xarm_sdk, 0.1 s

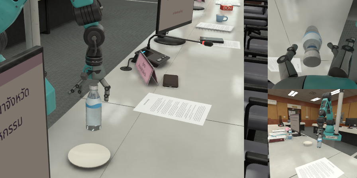R 166 325 132, 1 -1 -100, -68 -74 0, 79, tips 0 -48 122, 19 84 110, 0 46 123, -19 84 111. Camera 1225 -114 650, -80 46 -39, 48 88 5
arm.set_servo_cartesian([165.7, 325.3, 131.5, 179.8, -0.6, -42.5])
arm.set_gripper_position(634)
arm.move_thumb(0.0, -47.6, 121.9)
arm.move_index(19.3, 84.2, 110.3)
arm.move_middle(0.0, 46.2, 123.0)
arm.move_ring(-19.3, 83.6, 110.9)

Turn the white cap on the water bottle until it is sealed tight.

arm.set_servo_cartesian([165.8, 325.3, 126.9, 179.8, -0.6, -40.3])
arm.set_gripper_position(641)
arm.move_thumb(0.0, -48.5, 121.7)
arm.move_index(19.3, 86.9, 107.7)
arm.move_middle(0.0, 46.5, 123.0)
arm.move_ring(-19.3, 86.1, 108.4)
